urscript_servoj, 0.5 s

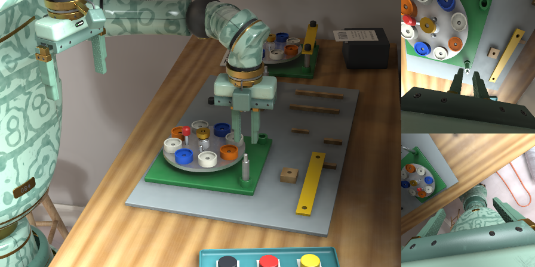R joints 137 12 -87 102 -90 113 -125, 349 11 294, 0 0 -100, 0 -100 0, 110. L joints 95 40 -72 89 132 -130 25, 557 234 129, 1 0 -100, 94 35 1, 23. Torso joints 267. Base. Camera 1135 -722 794, -50 70 -51, 82 57 -4
servoj([2.3935, 0.2022, -1.5120, 1.7732, -1.5683, 1.9765, -2.1850]) # right
rq_move(0) # right
servoj([1.6602, 0.6989, -1.2590, 1.5487, 2.3036, -2.2744, 0.4314]) # left
rq_move(202) # left
set_torso([0.267])
set_base([0.000, 0.000, 0.0000])

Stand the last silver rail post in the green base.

servoj([1.6569, 1.0206, -1.2303, 1.7111, 2.3990, -2.3084, 0.3075]) # left
rq_move(195) # left
